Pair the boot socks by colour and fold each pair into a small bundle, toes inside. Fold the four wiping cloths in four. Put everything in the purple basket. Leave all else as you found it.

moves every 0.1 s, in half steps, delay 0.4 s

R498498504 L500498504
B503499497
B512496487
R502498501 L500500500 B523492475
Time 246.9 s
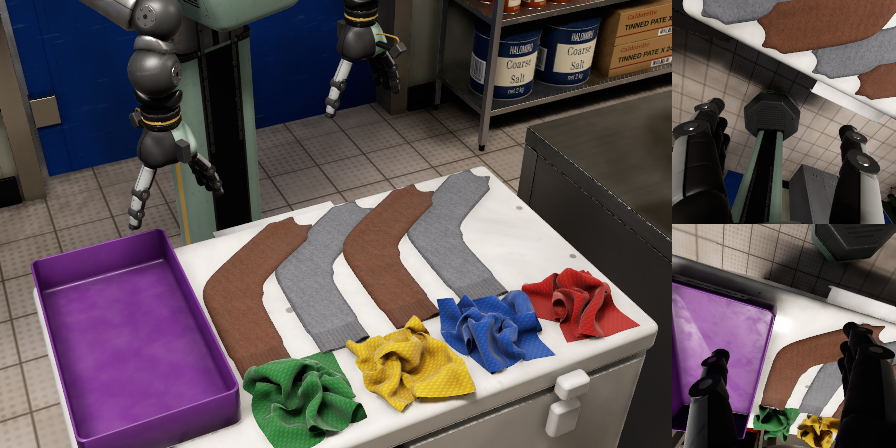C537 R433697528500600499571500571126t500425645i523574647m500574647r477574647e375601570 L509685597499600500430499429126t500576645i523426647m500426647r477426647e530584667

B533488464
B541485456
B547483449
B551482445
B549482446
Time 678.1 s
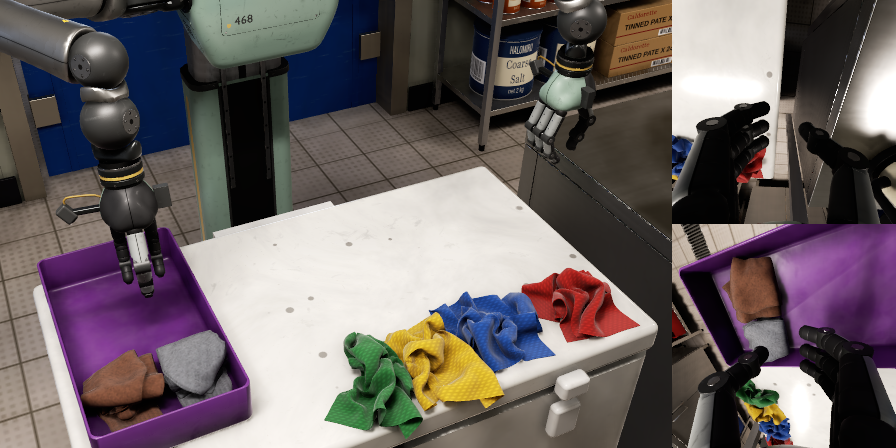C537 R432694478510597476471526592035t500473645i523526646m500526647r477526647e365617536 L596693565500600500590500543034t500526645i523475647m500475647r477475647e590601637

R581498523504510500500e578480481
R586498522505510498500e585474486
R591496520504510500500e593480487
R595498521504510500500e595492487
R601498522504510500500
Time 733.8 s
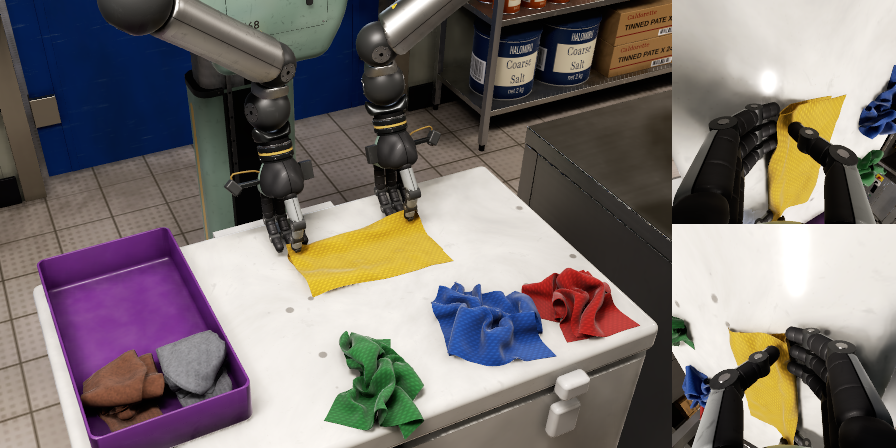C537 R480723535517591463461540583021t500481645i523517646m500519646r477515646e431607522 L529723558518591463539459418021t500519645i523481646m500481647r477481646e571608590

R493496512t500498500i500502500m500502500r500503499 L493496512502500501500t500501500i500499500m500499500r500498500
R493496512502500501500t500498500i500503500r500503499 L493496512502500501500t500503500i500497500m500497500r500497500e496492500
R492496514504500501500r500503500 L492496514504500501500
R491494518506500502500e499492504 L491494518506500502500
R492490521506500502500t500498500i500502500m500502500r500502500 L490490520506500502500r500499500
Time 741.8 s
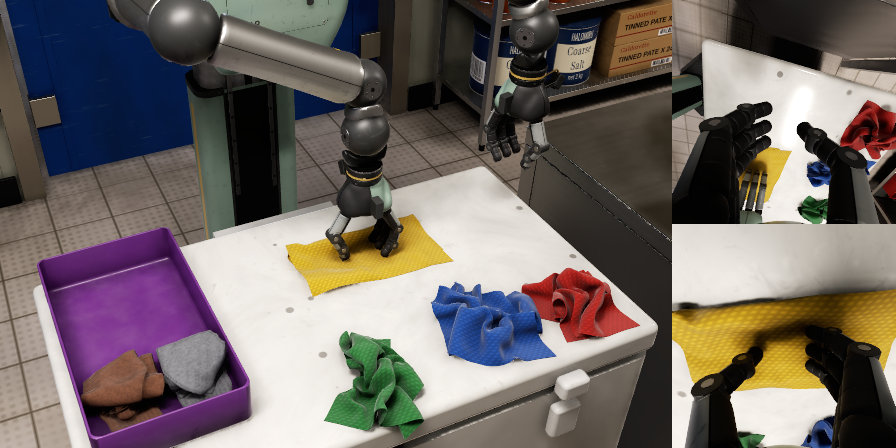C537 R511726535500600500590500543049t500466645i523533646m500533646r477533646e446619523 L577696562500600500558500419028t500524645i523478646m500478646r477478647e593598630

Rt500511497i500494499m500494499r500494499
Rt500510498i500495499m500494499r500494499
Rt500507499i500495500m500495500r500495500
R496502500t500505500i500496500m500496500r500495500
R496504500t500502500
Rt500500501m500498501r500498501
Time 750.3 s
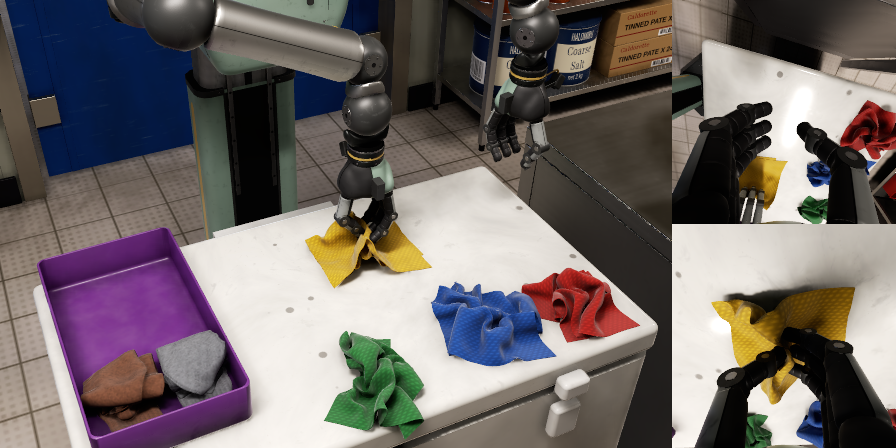C537 R511716535500600500590500543001t500495642i523508645m500513646r477508645e444614524 L577696562500600500558500419028t500524645i523478646m500478646r477478647e593598630

R497456501500498500500
R496460500500494500500
R493460497500484500500e492464514
R489464496500476500500e490454520
R482466495500474500500e485460516
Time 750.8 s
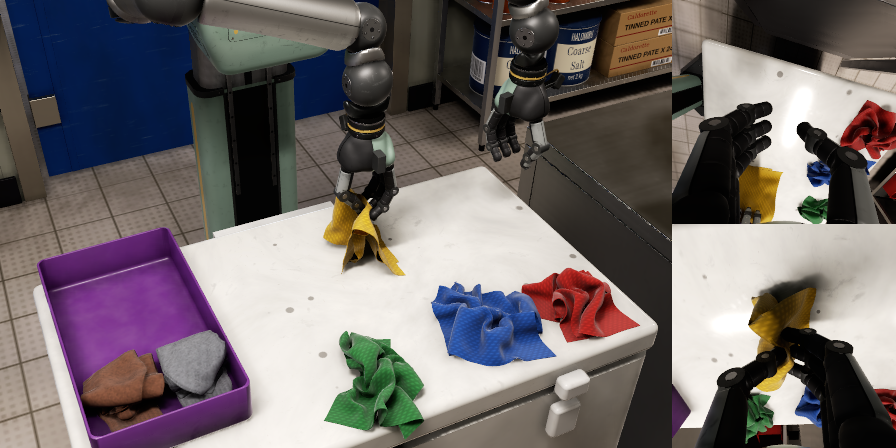C537 R511703535500600500590500543001t500494642i523507645m500513647r477507645e442605526 L577696562500600500558500419028t500524645i523478646m500478646r477478647e593598630

R477466493500474500500
R472466489500474500500
R468468488500472500500
R466468487500472500500
R468472488500476500500
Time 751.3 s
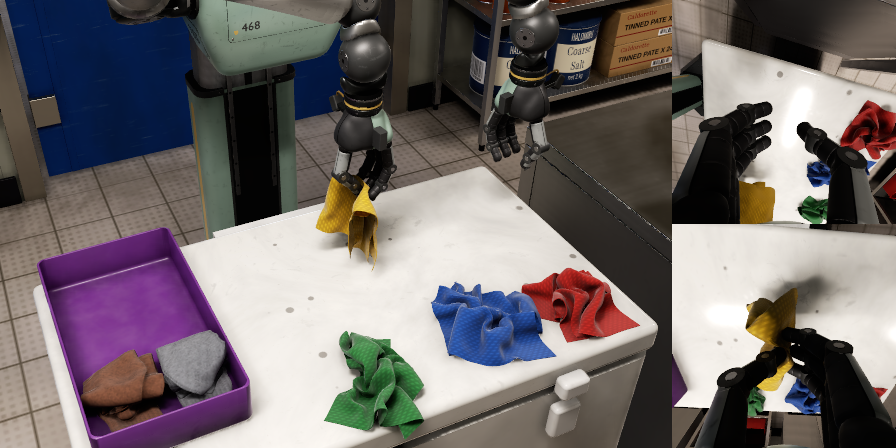C537 R509693534500600500583500556001t500494642i523507645m500513647r477507645e438596529 L577696562500600500558500419028t500524645i523478646m500478646r477478647e593598630

R479482492500484500500
hold
R497498501
hold
hold
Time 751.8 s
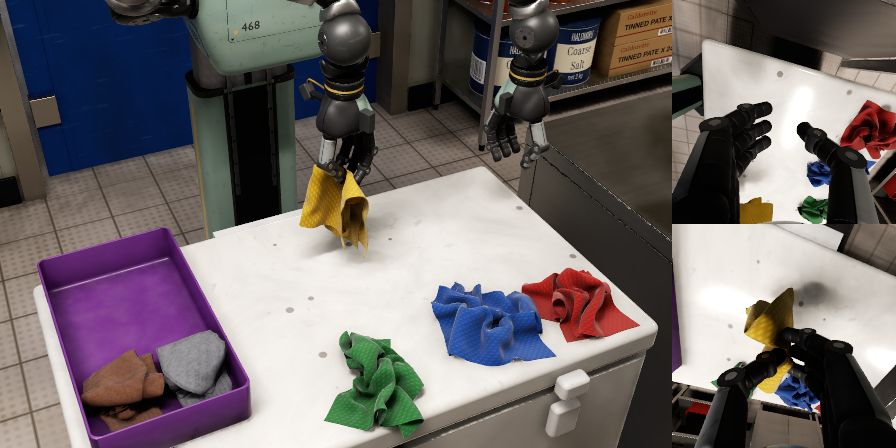C537 R501684531500600499566501575001t500494642i523507645m500513647r477507645e430590530 L577696562500600500558500419028t500524645i523478646m500478646r477478647e593598630

R497498501
hold
hold
hold
hold
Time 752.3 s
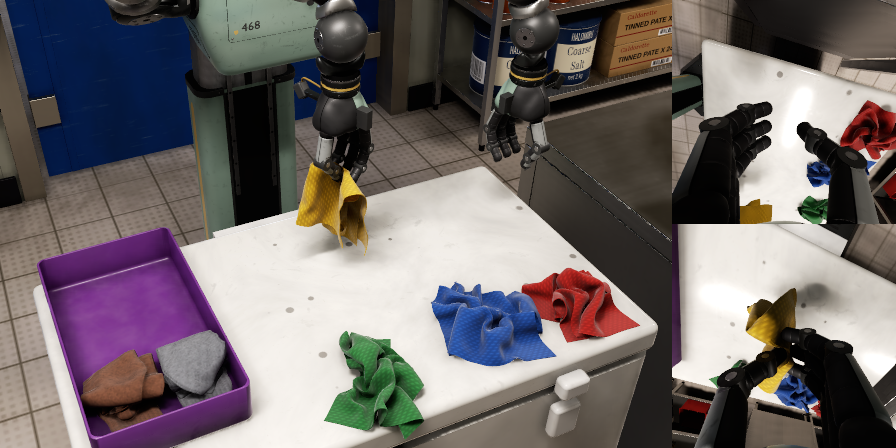C537 R501684530499600500564501577001t500495642i523507645m500513647r477507645e429589531 L577696562500600500558500419028t500524645i523478646m500478646r477478647e593598630

hold
hold
hold
hold
hold
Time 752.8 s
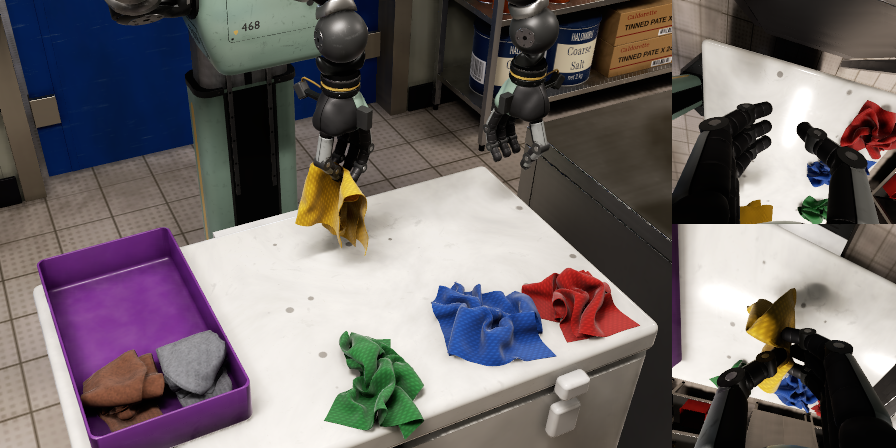C537 R501684530499600500564501577001t500495642i523507645m500513647r477507645e429589531 L577696562500600500558500419028t500524645i523478646m500478646r477478647e593598630

hold
hold
hold
hold
hold
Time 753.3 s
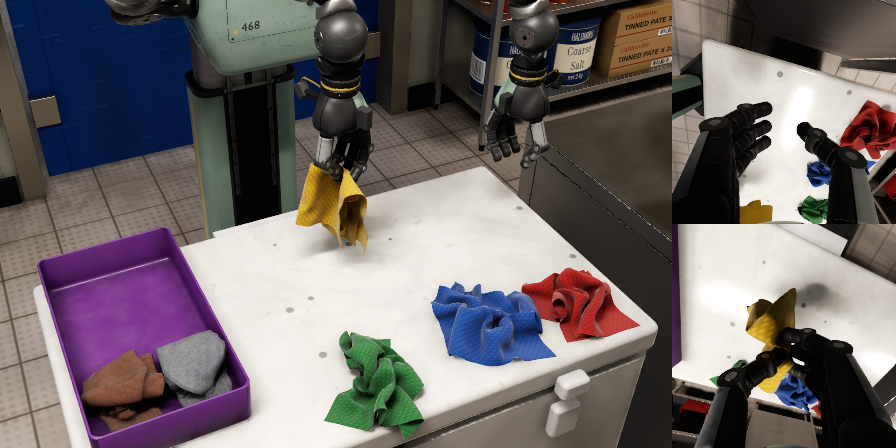C537 R501684530499600500564501577001t500495642i523507645m500513647r477507645e429589531 L577696562500600500558500419028t500524645i523478646m500478646r477478647e593598630

hold
hold
hold
hold
hold
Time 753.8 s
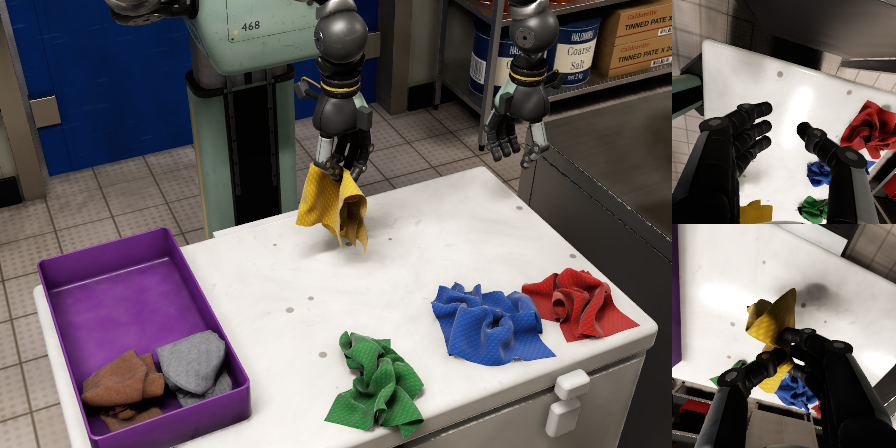C537 R501684530499600500564501577001t500495642i523507645m500513647r477507645e429589531 L577696562500600500558500419028t500524645i523478646m500478646r477478647e593598630

hold
hold
R479488483500488500500
R457476466501476498500
R446472458501472498500e451480505
R447474460500472500500
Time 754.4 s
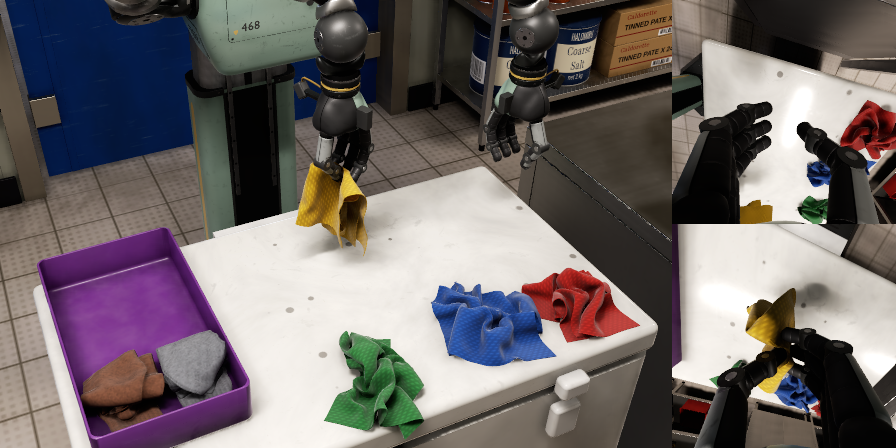C537 R501684530499600500564501577001t500495642i523507645m500513647r477507645e429589531 L577696562500600500558500419028t500524645i523478646m500478646r477478647e593598630

R449476459500470500500
R447478458500470500500
R446480458500472500500
R446482458500472500500
R444486457500470500500t500505498
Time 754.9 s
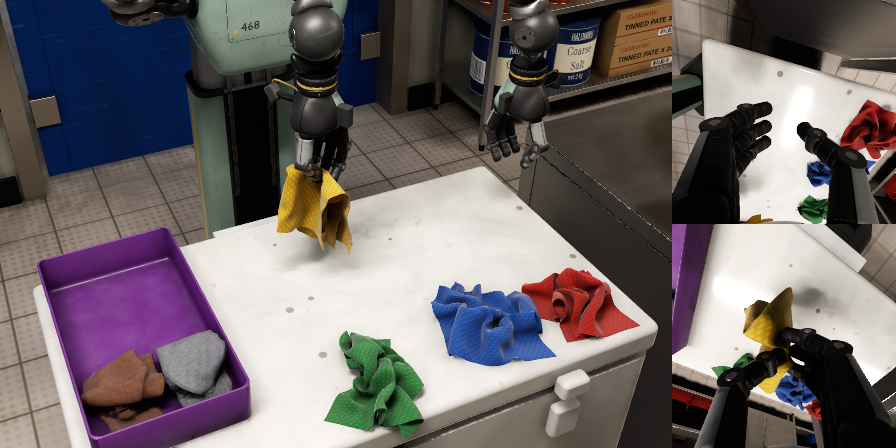C537 R491679522500600500549500587001t500495642i523507645m500513647r477507645e419585531 L577695562500600500558500419028t500524645i523478646m500478646r477478647e593598630

R443490459500470500500e469492507
R441492458500472500500
R440494455499474502500r500499500
R436498454499474502500t500505498
R433500453500474500500
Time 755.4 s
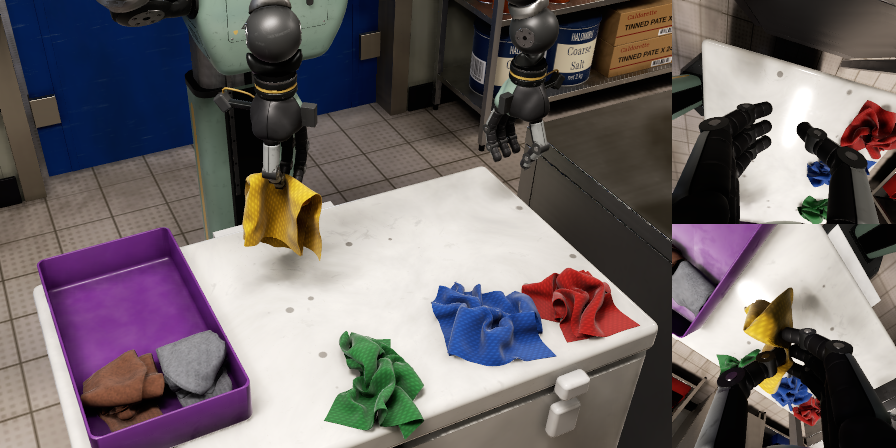C537 R477674510500600500522500597001t500495642i523507645m500513647r477507645e407584533 L577696562500600500558500419028t500524645i523478646m500478646r477478647e593598630

R426500448500474500500i500498500e466504506
R424500447498474499500
R426500448498474499500e470518495
R427500450500474500500t500506498m500492498
R432502454500474500500r500499500
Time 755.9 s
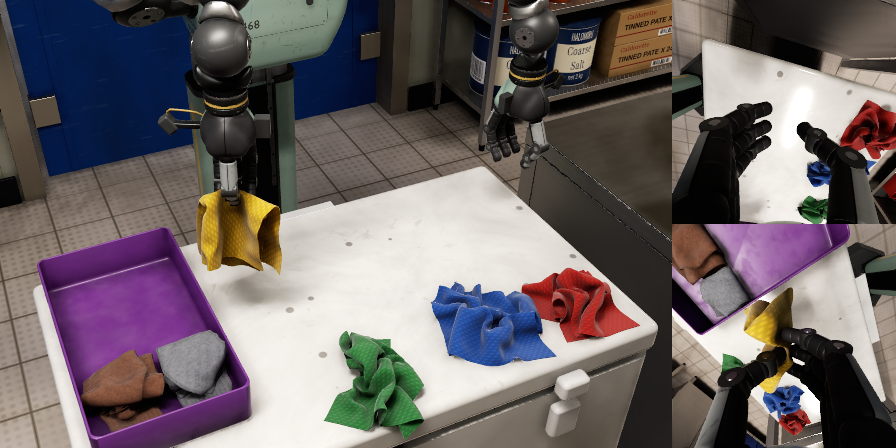C537 R458673496500600501495499600001t500495643i523507645m500513647r477507645e395583535 L577696562500600500558500419028t500524645i523478646m500478646r477478647e593598630

R440502460499474502500
R452504469499476502500t500506497i500498499m500491497r500498499
R460506476498480499500e492514493
R467518481498488499500e485526488
R468532483r500499500e489530485
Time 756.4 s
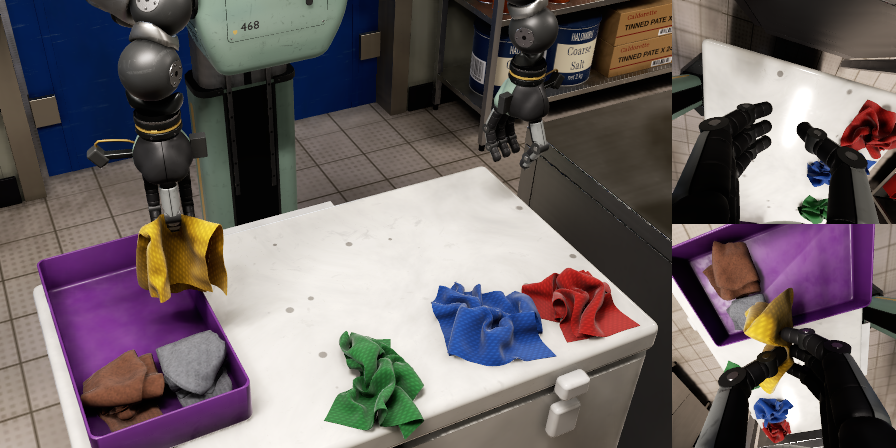C537 R439674482500600501471500596001t500495643i523506645m500514648r477507645e387587535 L577696562500600500558500419028t500524645i523478646m500478646r477478647e593598630

R473544485500498500500t500506497
R478550489500496500500e489534483
R486548497e488538482
R492542499496498499500e486536486
R496538505494498498500e482534491
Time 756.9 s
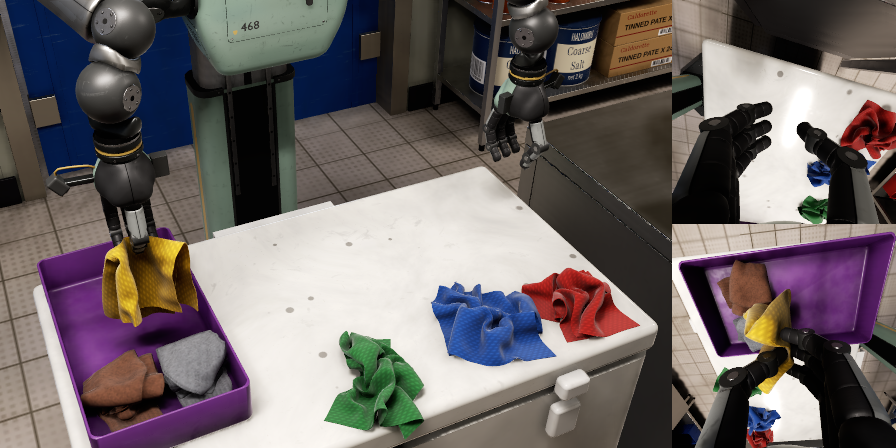C537 R429680475500600500460500591000t500496643i523505645m500514648r477506645e383592533 L577696562500600500558500419028t500524645i523478646m500478646r477478647e593598630

R496536509494500498500e477536493
R495534513494500498500e475530497
R495532513493500497500e477526500
R494530515493500497500e473528503
R494528517493500495500e469536503
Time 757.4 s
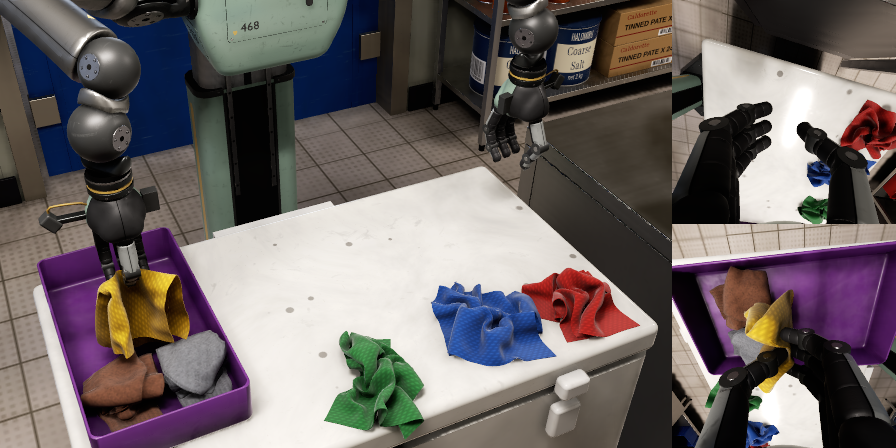C537 R426692474501600498457502590000t500496643i523505645m500514648r477506645e377602530 L577696562500600500558500419028t500524645i523478646m500478646r477478647e593598630

R492526521491500495500
R489524524491500496500
R487524527491500496500e460532515
R489522528490500494500e457540518
R487524529490500494500e458542520
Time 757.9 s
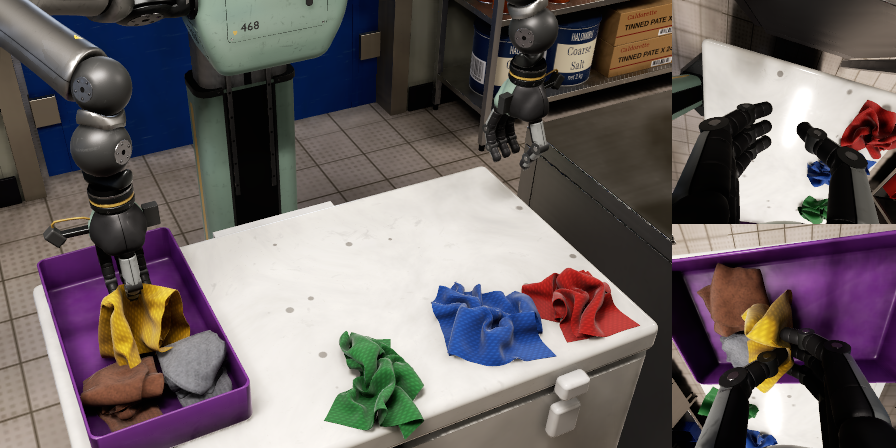C537 R425700477503600493457508590000t500496643i523505645m500514648r477505645e370609531 L577696562500600500558500419028t500524645i523478646m500478646r477478647e593598630

R487522529491500495500e462536522
R487524529491500496500e464536522
R489522528491500496500e468532522
R488522530493500497500e470528523
R488522530493500495500e474530522
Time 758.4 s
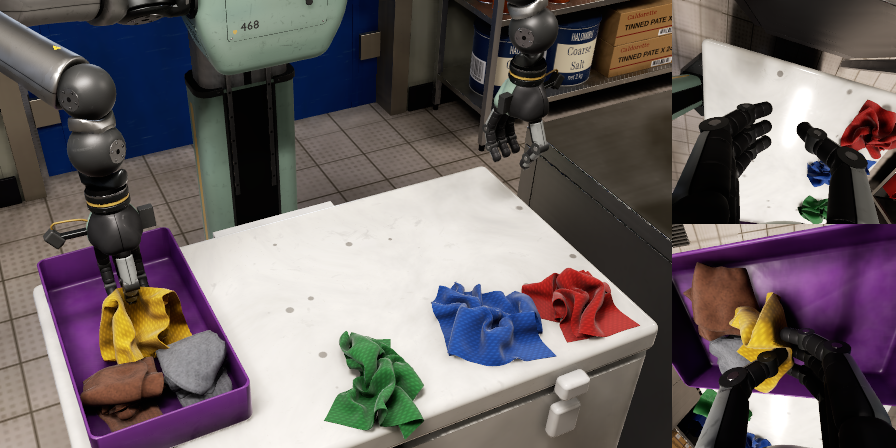C537 R422707483508598484458518589000t500496643i523505645m500514648r477505645e358618536 L577696562500600500558500419028t500524645i523478646m500478646r477478647e593598630

R487522529493500495500e470530527
R487520527493500497500e470528527
R488518525493500497500
R488518525494500498500
R490516526494500498500
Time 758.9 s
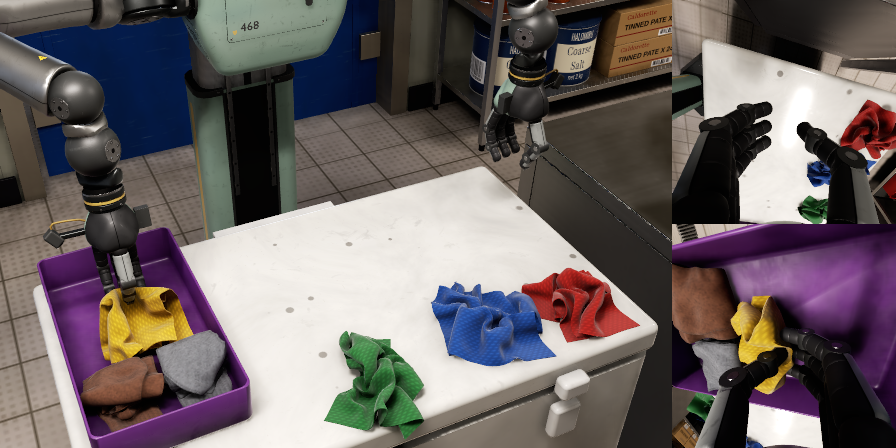C537 R419714490511596476459526587000t500496643i523505645m500514648r477505645e349627543 L577695562500600500558500419028t500524645i523478646m500478646r477478647e593598630

R491514524494500498500
R491512522494500498500
R491510522
R494506515498500499500
R498500506
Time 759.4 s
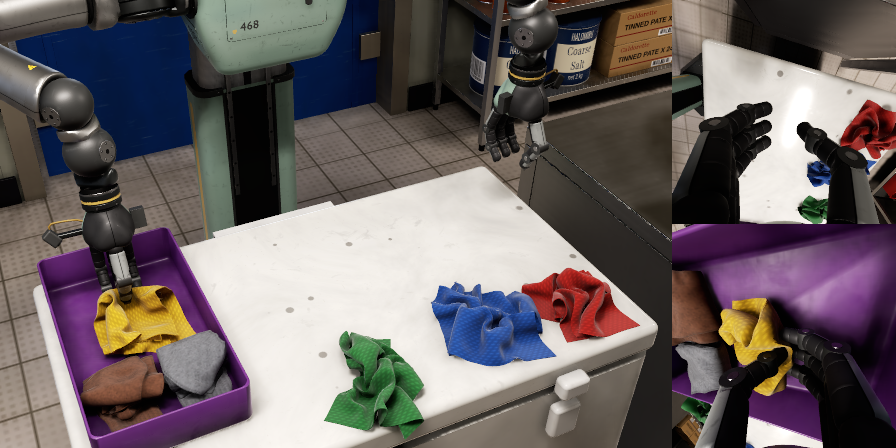C537 R415720497514594470460533585000t500496643i523505645m500514648r477505645e341634552 L577695562500600500558500419028t500524645i523478646m500478646r477478647e593598630

hold
hold
hold
hold
R501498503
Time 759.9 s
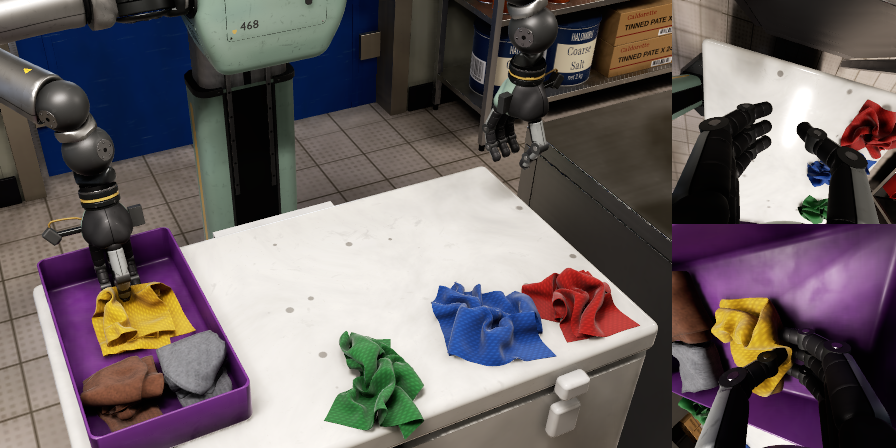C537 R414722501515594468460535585000t500496643i523505645m500514648r477505645e339636555 L577695562500600500558500419028t500524645i523478646m500478646r477478647e593598630

R503498503
hold
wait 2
Rt500504498i500501500m500493497r500501500
Rt500494500i500507501m500499498r500508501
R499500504t500484502i500515502m500507499r500515502
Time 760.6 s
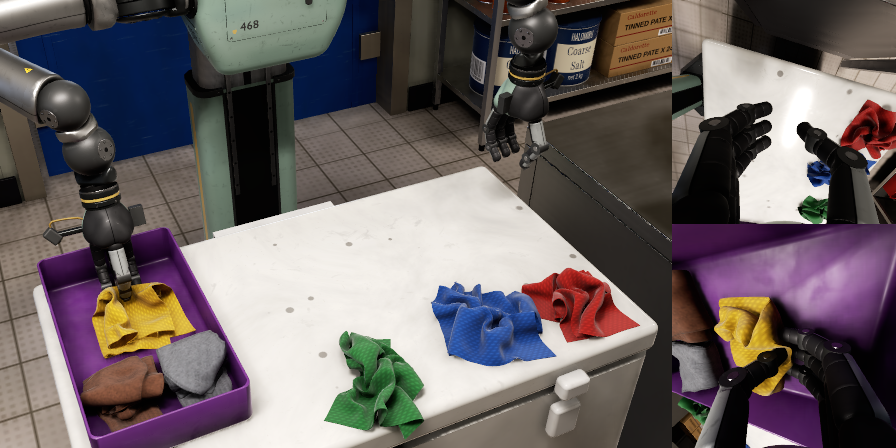C537 R414722501515594468460535585000t500496643i523505645m500514648r477505645e339636554 L577695562500600500558500419028t500524645i523478646m500478646r477478647e593598630

Rt500480502i500516502m500510500r500516502
R499498504m500510500
R499498504502500501500t500497501i500500501m500499500r500499500
R499498504t500499500i500499500m500499500r500499500
R499498504504500501500t500497500i500502500m500502500r500502500
R498498506504500501500t500494500i500506500m500506500r500506500
R498496506504500501500i500506500r500506500
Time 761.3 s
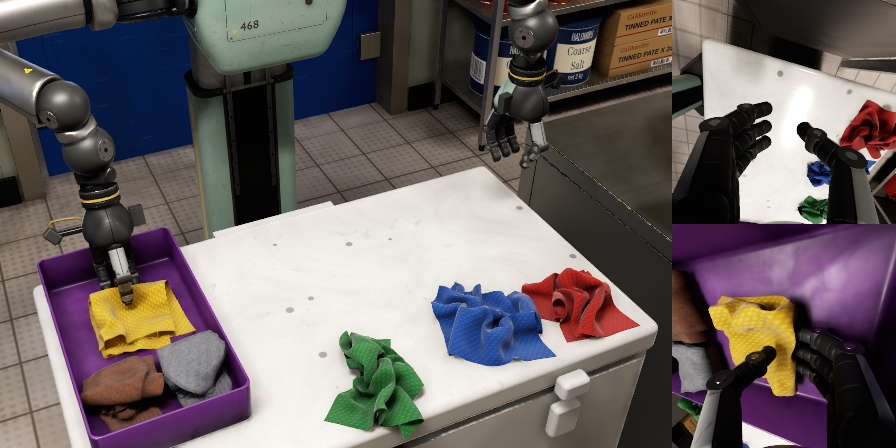C537 R414722501515594468460535585024t500480645i523520647m500521647r477521647e339636555 L577695562500600500558500419028t500524645i523478646m500478646r477478647e593598630

R498496506504500501500
R497496507504500501500
R498496510507500503500
R498494512510500506500
R496490511512498507500
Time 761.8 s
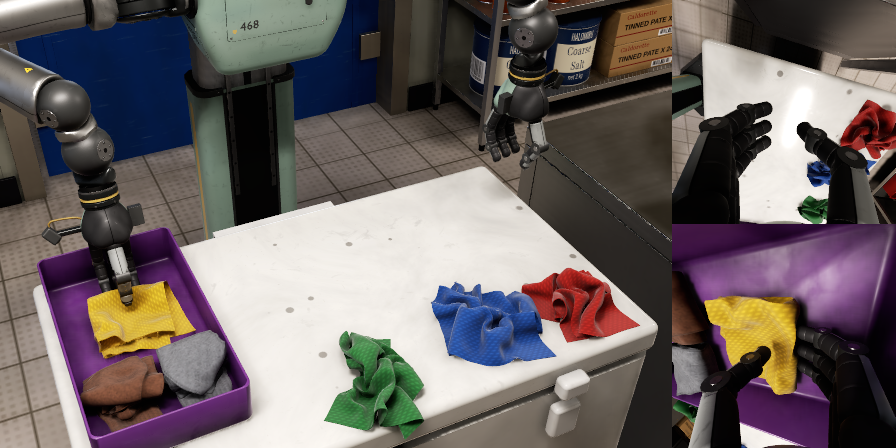C537 R413722502514595471460532586032t500475645i523524647m500524647r477524647e339636554 L577696562500600500558500419028t500524645i523478646m500478646r477478647e593598630

R495486513512498507500
R496480509512500507500
R498476506511500504500
R499468502511500504500
R500460500510500506500
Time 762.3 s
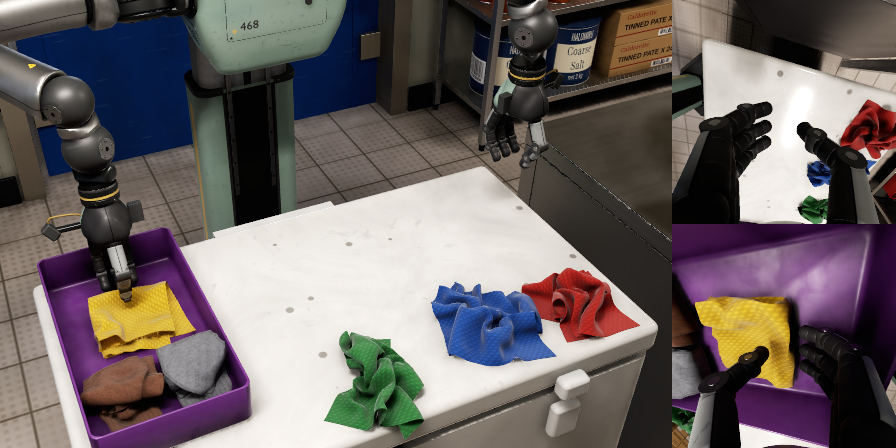C537 R412721504510597479458524588034t500473645i523526647m500526647r477526647e341634551 L577695562500600500558500419028t500524645i523478646m500478646r477478647e593598630

R503452499509500505500
R503450497509500504500
R501446492509500504500e524456482
R499440487509500505500e527430485
R496434481509500505500e530422488
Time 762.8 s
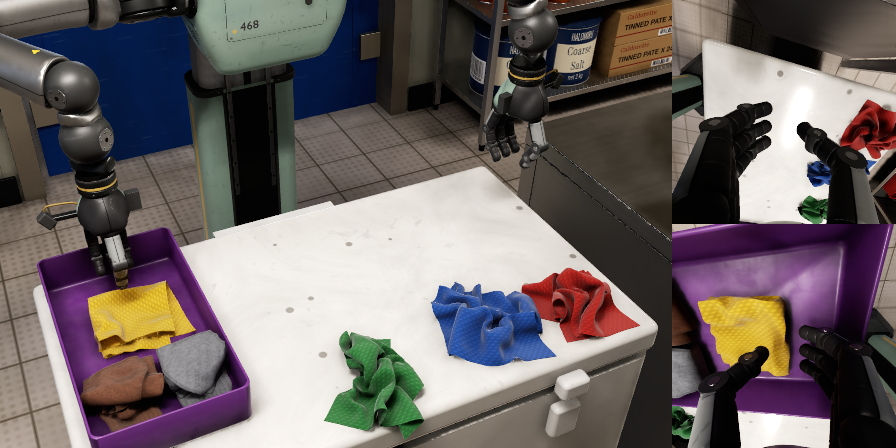C537 R412714505505599489457512590034t500473645i523526647m500526647r477526647e345630547 L577695562500600500558500419028t500524645i523478646m500478646r477478647e593598630

R496434481509500505500e531428491
R498456489e521454495
Re511478498
hold
hold
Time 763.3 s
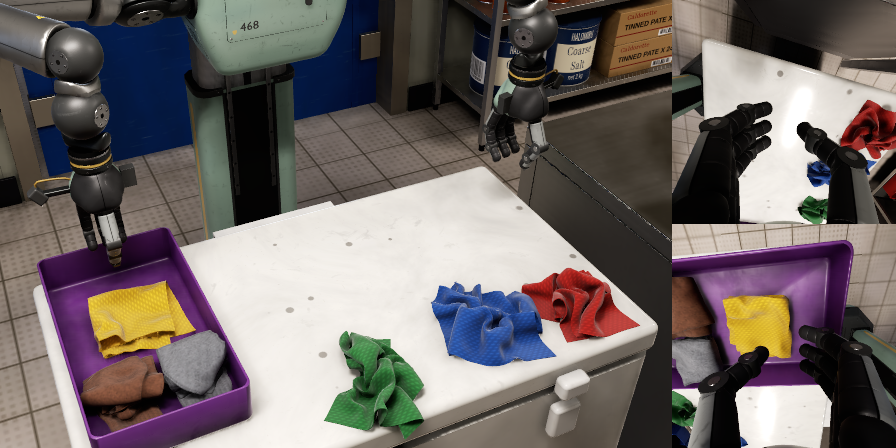C537 R412697501501600498457502590035t500473645i523526647m500526647r477526647e352613543 L577695562500600500558500419028t500524645i523478646m500478646r477478647e593598630

R499498502
hold
R522496504500506500500t500504500i500496500m500496500r500496500
R558492505500514500500t500505500i500494500m500495500r500494500
R583490506500520500500t500505500m500495500
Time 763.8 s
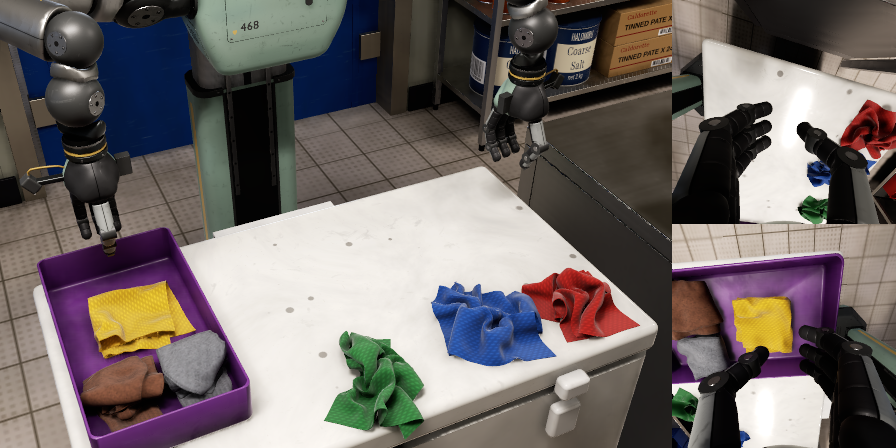C537 R411693500500600499457501590035t500473645i523526647m500526647r477526647e353611543 L577695562500600500558500419028t500524645i523478646m500478646r477478647e593598630

R593492508502522501500t500505500i500495500m500495500r500495500
R593492508502522501500t500504499i500498499m500498499r500498499
R591492507500522500500t500501500i500498500m500499500r500498500
R591494509501524498500t500502500m500499500e578474470
R590496511501524498500t500505498i500497499m500497499r500497499
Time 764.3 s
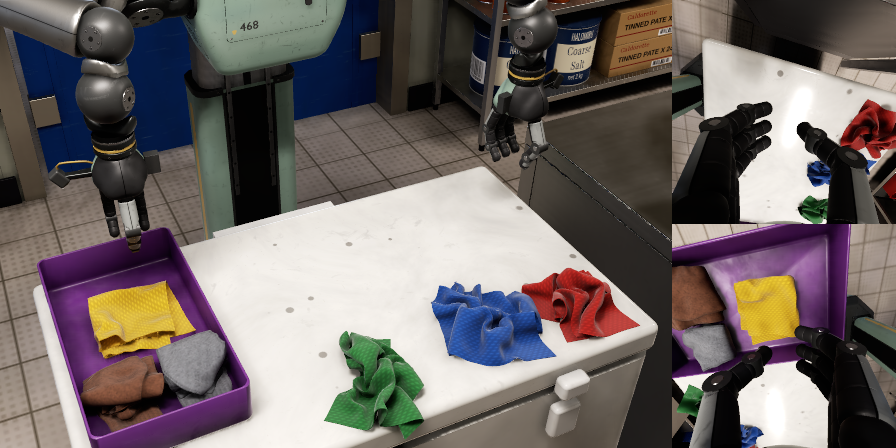C537 R424692501500600500467500594026t500477645i523520647m500521647r477520647e360606538 L577695562500600500558500419028t500524645i523478646m500478646r477478647e593598630

R590498511500522500500t500501500i500499500m500501500r500499500
R591500509498522499500m500499500
R591500509498522499500t500498501m500500501
R593502510500522500500i500501500r500501500
R592504512500522500500e589498487
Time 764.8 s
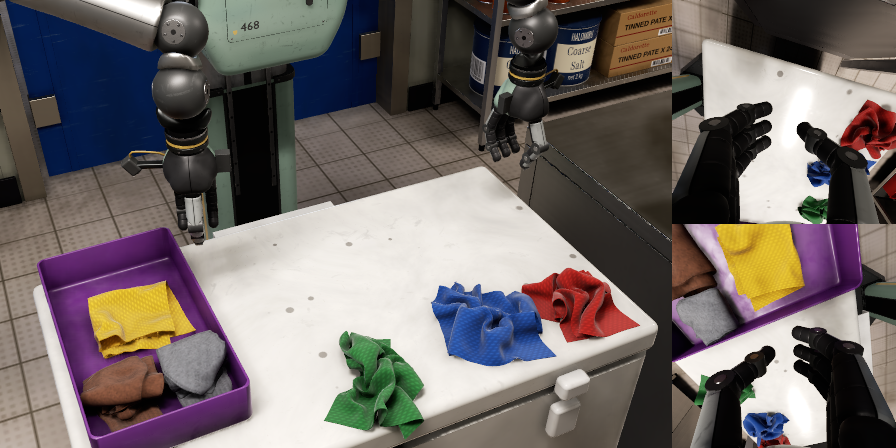C537 R449691503500600501488499599018t500482644i523517646m500518646r477517646e381599529 L577695562500600500558500419028t500524645i523478646m500478646r477478647e593598630

R594506513499522497500
R594506513499522497500
R592508512500522500500
R589510513500522500500
R589510513498522499500
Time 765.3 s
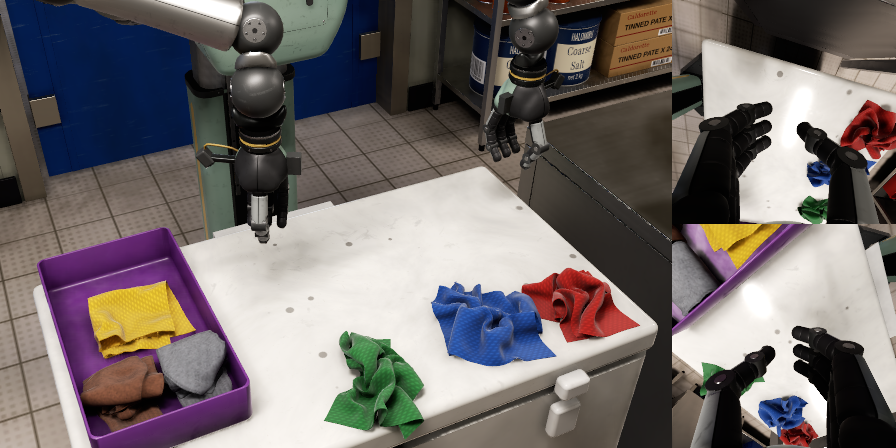C537 R478692505500600500511500599020t500481645i523518647m500518647r477518647e409598524 L577696562500600500558500419028t500524645i523478646m500478646r477478647e593598630

R586512512498522499500
R584512511501524498500e586518516
R576512508501522498500
R573512507498520499500
R570516508498520499500
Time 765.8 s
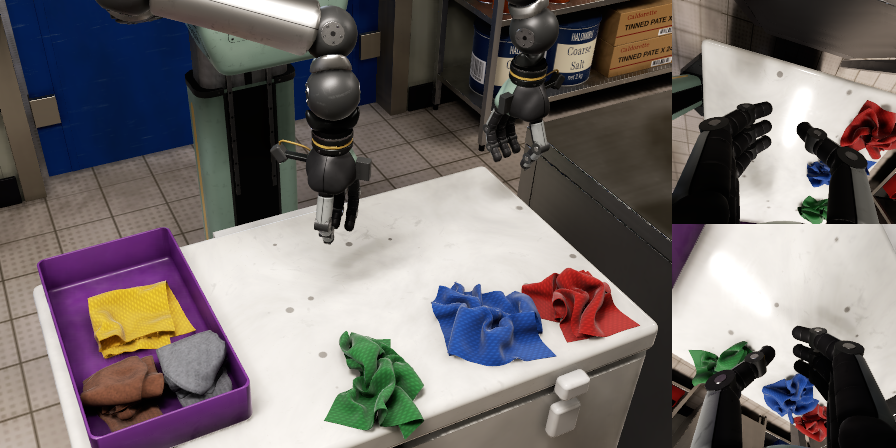C537 R503695508499600500532500595020t500481645i523518647m500518647r477518647e433603524 L577696562500600500558500419028t500524645i523478646m500478646r477478647e593598630

R564520506498520499500
R562522505500518500500
R560524506501518498500
R558526505499520497500
R554528504498520499500
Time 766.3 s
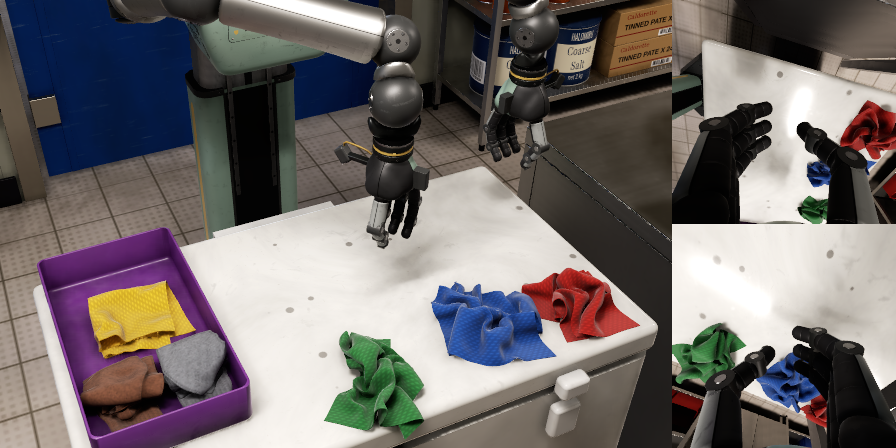C537 R521699510500600501548500588020t500481645i523518647m500518647r477518647e450607529 L577696562500600500558500419028t500524645i523478646m500478646r477478647e593598630

R540522502498514499500
R518510503
hold
hold
hold
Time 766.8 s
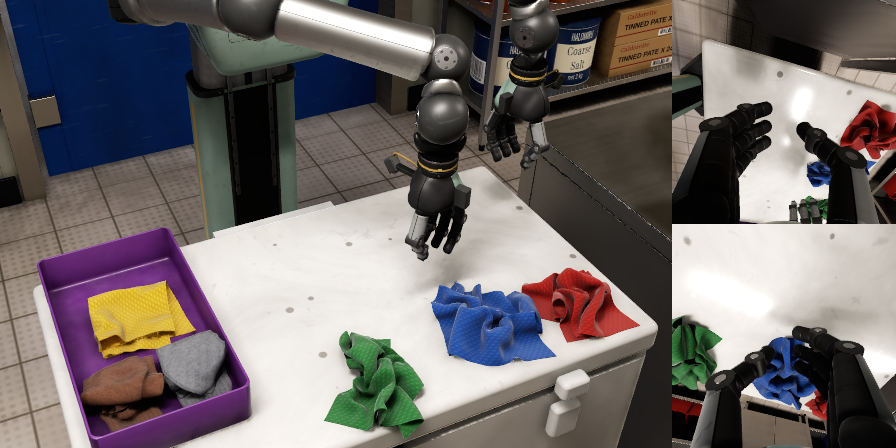C537 R538706511500600501563500578020t500481645i523518647m500518647r477518647e469617539 L577696562500600500558500419028t500524645i523478646m500478646r477478647e593598630

R497498503500500500500
R505508504501504498500t500502500i500499500m500499500r500499500
R518526505501510496500t500505498i500498499m500497499r500498499
R524538505502514494500t500501500i500499500m500499500r500499500
R524538505501514492500
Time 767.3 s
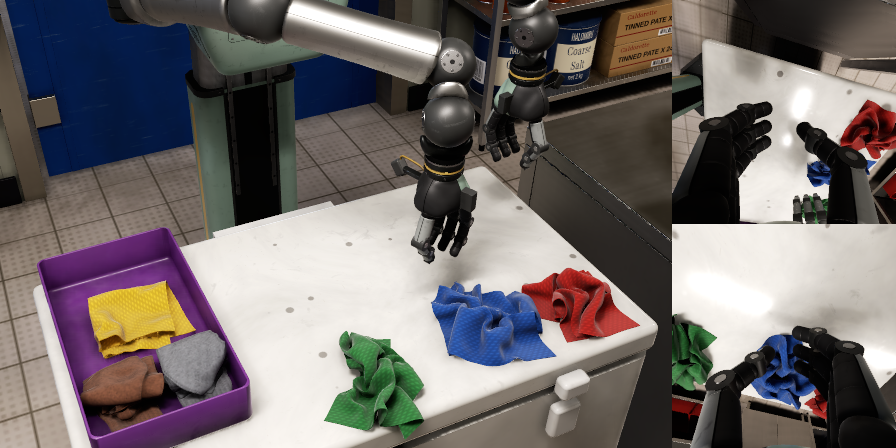C537 R539707511500600500564500577020t500481645i523518647m500518647r477518647e471619541 L577696562500600500558500419028t500524645i523478646m500478646r477478647e593598630

R518534503501516492500
R512528502501516492500
R507526505500512494500
R501522503
R499522504
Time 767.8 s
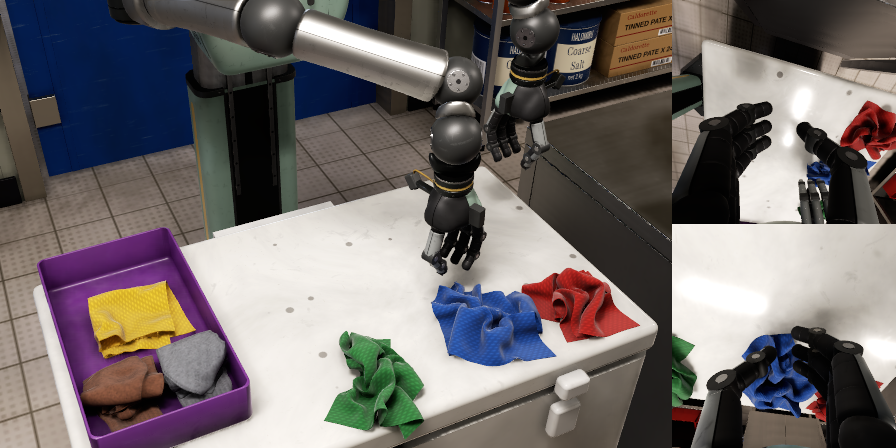C537 R545715511505600502571496570016t500482645i523517646m500517647r477517646e475626543 L577696562500600500558500419028t500524645i523478646m500478646r477478647e593598630

R499518502
R499514502
R497512503
R495508502
hold
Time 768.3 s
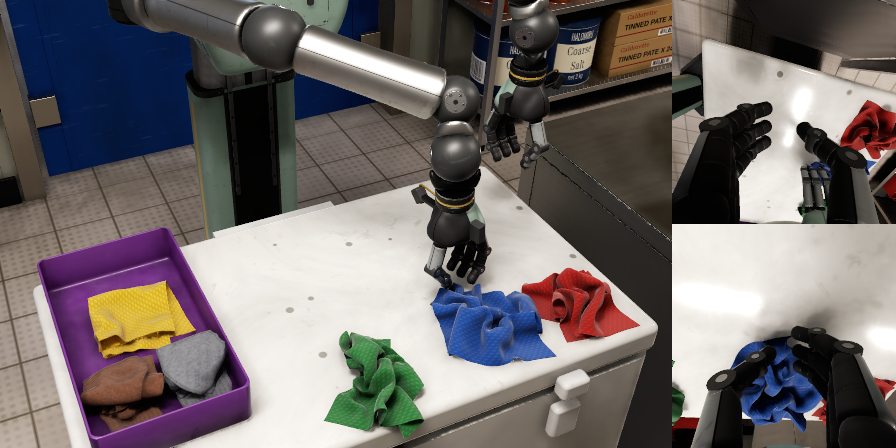C537 R548722512508600502576493565017t500482645i523517646m500517647r477517646e475632542 L577696562500600500558500419028t500524645i523478646m500478646r477478647e593598630

hold
hold
hold
hold
R493498502
R490498503
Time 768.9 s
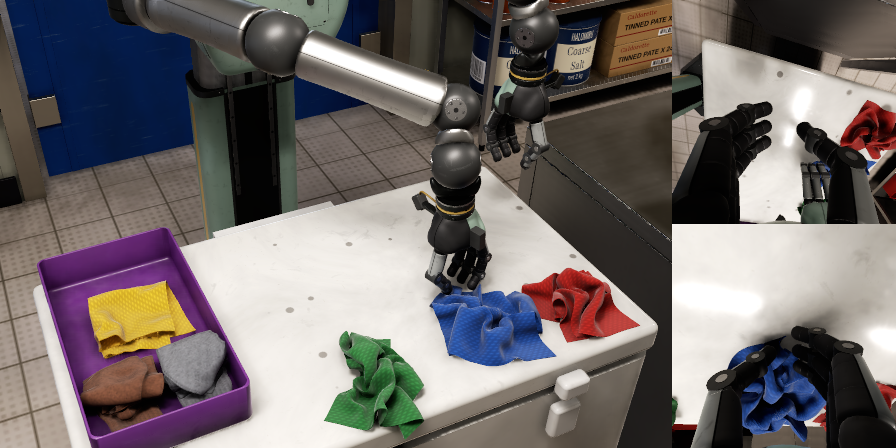C537 R548725512508600502576493565017t500482645i523517646m500517647r477517646e476634543 L577696562500600500558500419028t500524645i523478646m500478646r477478647e593598630

hold
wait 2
R493502502
R492506499501500498500
hold
hold
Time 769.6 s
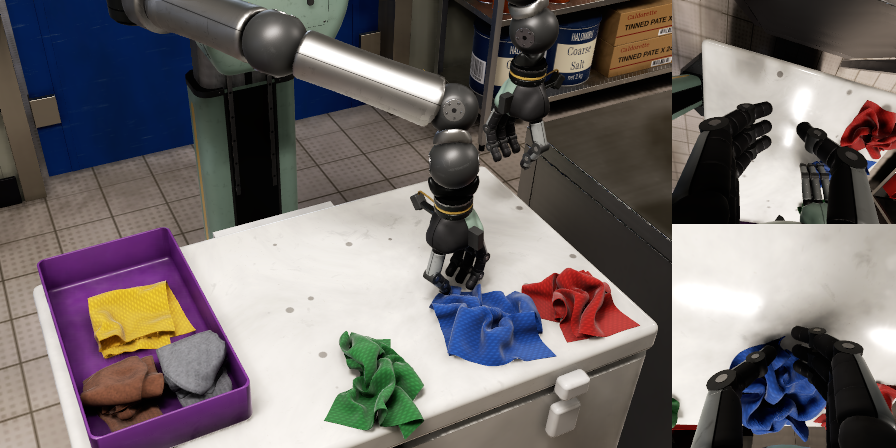C537 R547725512508600502576493565017t500482645i523517646m500517647r477517646e475633542 L577696562500600500558500419028t500524645i523478646m500478646r477478647e593598630

hold
hold
R497500503
hold
R495502502
R495502502t500499500
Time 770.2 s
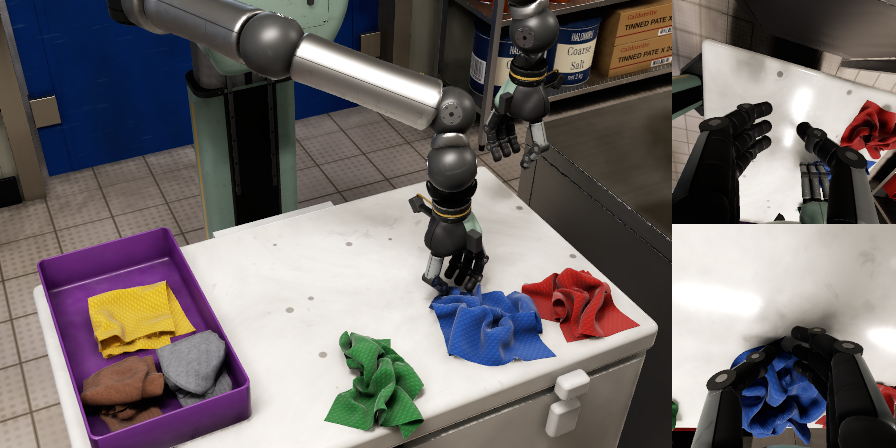C537 R547726511509600502576492565017t500482645i523517646m500517647r477517646e474634541 L577696562500600500558500419028t500524645i523478646m500478646r477478647e593598630

R495504502
hold
R495502502m500499500
Rt500503499i500498499m500497499r500498499
R494502500t500507498i500496499m500495499r500496499
Rt500509497i500495498m500495498r500495498
R493500502
R493500502t500506498i500496499m500497499r500496499
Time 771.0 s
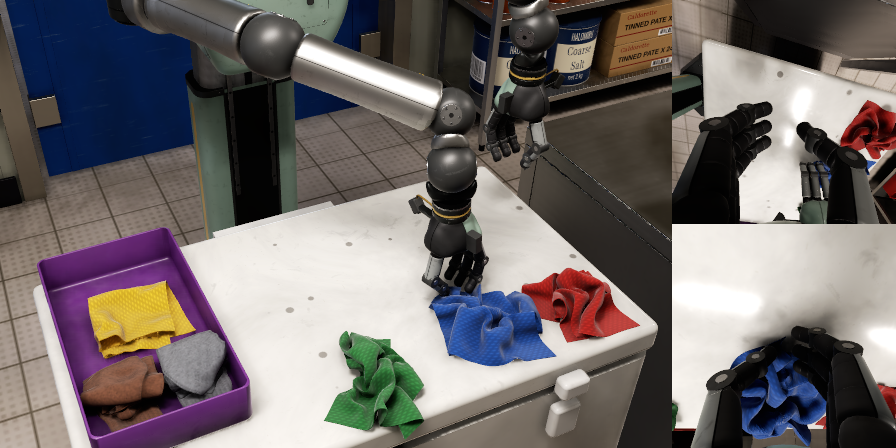C537 R547726511509600502576492565016t500483644i523517646m500517647r477517646e475634541 L577696562500600500558500419028t500524645i523478646m500478646r477478647e593598630

R494498500
R494500500m500498500
R494500500t500502500i500498500m500498500r500498500
R494502500
R494502500t500502500m500497500
